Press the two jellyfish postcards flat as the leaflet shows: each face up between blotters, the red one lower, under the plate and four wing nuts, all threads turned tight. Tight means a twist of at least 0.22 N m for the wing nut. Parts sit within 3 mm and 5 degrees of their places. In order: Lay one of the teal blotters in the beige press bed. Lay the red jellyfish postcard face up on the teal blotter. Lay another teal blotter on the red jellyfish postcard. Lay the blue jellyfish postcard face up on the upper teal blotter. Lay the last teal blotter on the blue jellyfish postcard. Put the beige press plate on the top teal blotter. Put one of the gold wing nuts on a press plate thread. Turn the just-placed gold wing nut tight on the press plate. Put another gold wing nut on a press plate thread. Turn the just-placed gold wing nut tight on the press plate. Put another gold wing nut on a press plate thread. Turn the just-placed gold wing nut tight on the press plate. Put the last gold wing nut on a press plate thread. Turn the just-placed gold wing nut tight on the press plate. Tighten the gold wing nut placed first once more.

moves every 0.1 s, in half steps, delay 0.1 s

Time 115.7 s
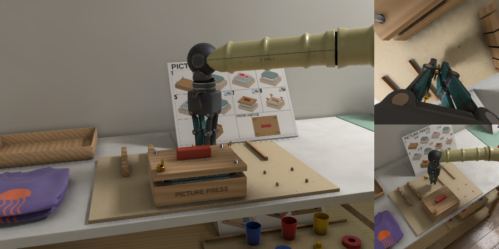C515 R508575490500600500417499556013e616510437

R502464465500432500500
R502464463498432498500
R500466463498434498500e511488504
R500468465498434500500e515490501
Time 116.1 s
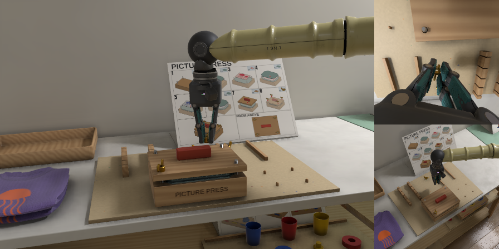C515 R509568482500600501400500508013e621505438

R501470469498440500500e513490501
R502472473500448500500
R501480477500460500500
R500486484500472500500
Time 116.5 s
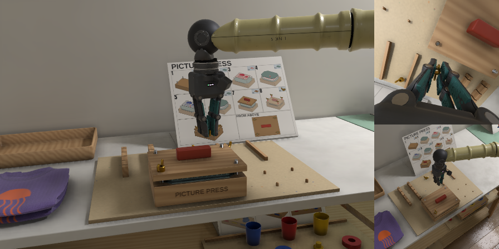C515 R509561475499600501407500463013e624503438

R498492492500486498500
hold
hold
hold
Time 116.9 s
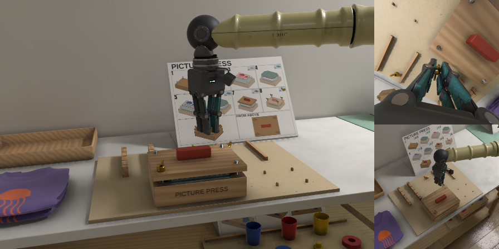C515 R509559473500600500413500451013e624501438

R513502485
R526506469
R534508461498500502500
R533508464
